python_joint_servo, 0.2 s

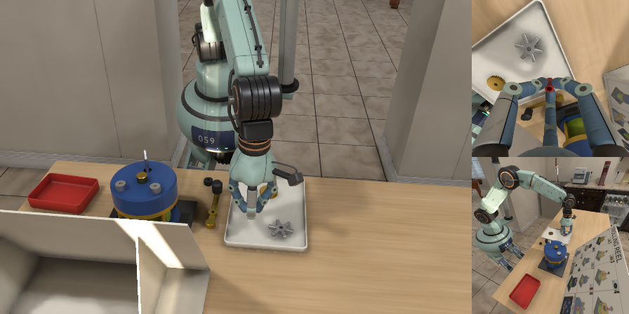R joints -23 34 72 -5 64 75, 536 222 71, 0 -1 -100, 63 -77 1, 10, tips 0 -14 146, 10 5 146, -12 7 146. Torso joints 158. Base. Camera 1197 334 661, -80 -18 -57, -22 98 0
arm.servo_j([-0.394, 0.598, 1.254, -0.093, 1.115, 1.315])
arm.gripper.move(0.010)
arm.move_thumb(0.000, -0.014, 0.146)
arm.move_index(0.010, 0.005, 0.146)
arm.move_middle(-0.012, 0.007, 0.146)
torso.move(0.158)
base.move(0.000, 0.000, 0.000)

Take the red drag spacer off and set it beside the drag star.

arm.servo_j([-0.393, 0.634, 1.294, -0.101, 1.033, 1.411])
arm.gripper.move(0.000)
arm.move_thumb(0.000, -0.006, 0.143)
arm.move_index(0.000, -0.001, 0.140)
arm.move_middle(-0.001, 0.000, 0.141)
